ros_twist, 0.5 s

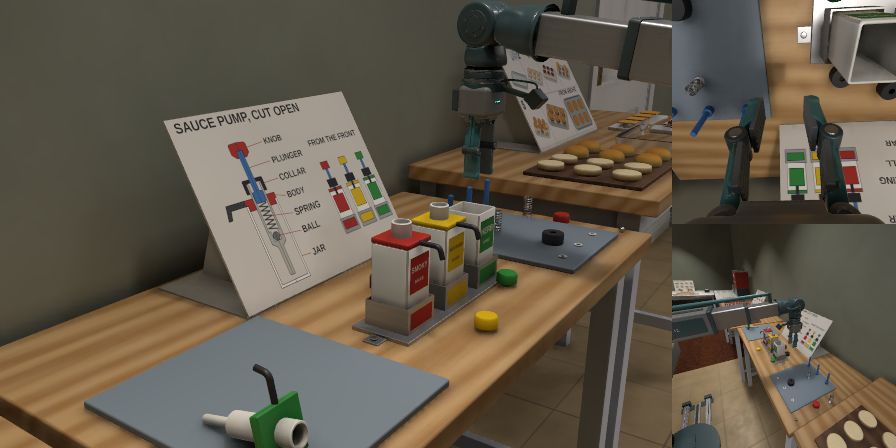R 731 -82 162, 0 1 -100, 1 100 1, 36. Base. Camera 225 993 425, 57 -77 -29, -80 -59 -1

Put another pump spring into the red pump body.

twist: {linear: {x: 0.040, y: -0.226, z: -0.123}, angular: {x: 0.00, y: 0.01, z: 0.00}}
gripper: {position: 0.036}
cmd_vel: {linear: {x: 0.000, y: 0.000}, angular: {z: 0.000}}
